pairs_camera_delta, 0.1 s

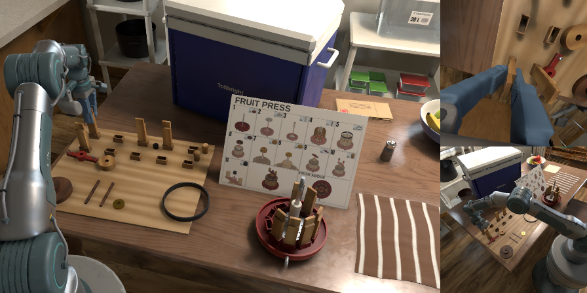R -468 -99 1344, -3 74 67, -19 65 -73, 13. Base. Camera 1706, 2 -74 -67

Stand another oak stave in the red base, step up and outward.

position x=+4 y=-25 z=-25 rotation rx=+0.3 ry=+0.5 rz=+0.2 grip=-13 | base forward=+0 left=+0 turn_left=+0.0
